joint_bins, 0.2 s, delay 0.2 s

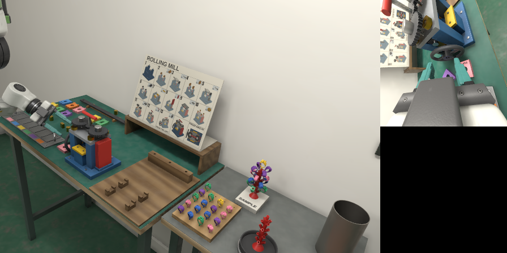R joints -122 53 107 88 -113 -68 144, 625 247 108, 54 -65 -54, -76 -11 -64, 51. Torso joints 565. Base. Camera 179 -851 741, 66 59 -46, 71 -70 12

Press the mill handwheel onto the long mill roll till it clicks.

126 133 125 133 125 126 124 164 127 128 128 128
